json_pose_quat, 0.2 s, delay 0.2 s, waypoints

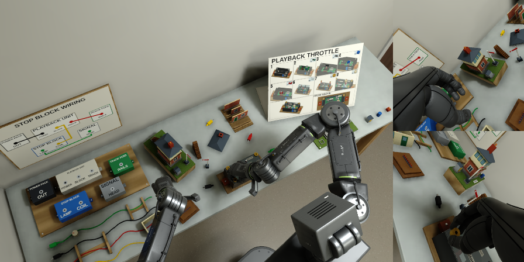R 417 -89 929, -3 -1 -100, 95 32 -3, 8, tips 12 30 104, 21 49 105, 5 51 104, -8 35 47, -18 34 43. L 497 172 1083, 1 0 -100, -94 34 -1, 24, tips 13 -21 104, 20 -57 105, 5 -58 105, -8 -34 55, -18 -33 50. Base. Camera 130 383 2256, 36 -33 -87, -64 -76 2
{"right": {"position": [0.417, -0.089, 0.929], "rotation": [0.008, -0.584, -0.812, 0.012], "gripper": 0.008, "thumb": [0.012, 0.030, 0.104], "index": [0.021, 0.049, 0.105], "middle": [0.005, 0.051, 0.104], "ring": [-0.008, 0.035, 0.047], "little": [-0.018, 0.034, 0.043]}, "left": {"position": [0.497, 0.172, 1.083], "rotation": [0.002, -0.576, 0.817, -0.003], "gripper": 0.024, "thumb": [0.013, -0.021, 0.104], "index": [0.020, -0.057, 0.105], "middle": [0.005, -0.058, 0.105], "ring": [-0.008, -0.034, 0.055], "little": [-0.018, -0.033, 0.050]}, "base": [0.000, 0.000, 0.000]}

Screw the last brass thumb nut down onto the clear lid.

{"right": {"position": [0.418, -0.086, 0.929], "rotation": [0.008, -0.879, -0.477, 0.003], "gripper": 0.000, "thumb": [0.014, 0.041, 0.101], "index": [0.019, 0.044, 0.104], "middle": [0.005, 0.050, 0.104], "ring": [-0.008, 0.035, 0.048]}, "left": {"position": [0.498, 0.173, 1.082], "rotation": [0.000, -0.579, 0.816, -0.001], "gripper": 0.023, "thumb": [0.013, -0.022, 0.104], "middle": [0.005, -0.057, 0.105], "little": [-0.017, -0.033, 0.049]}}
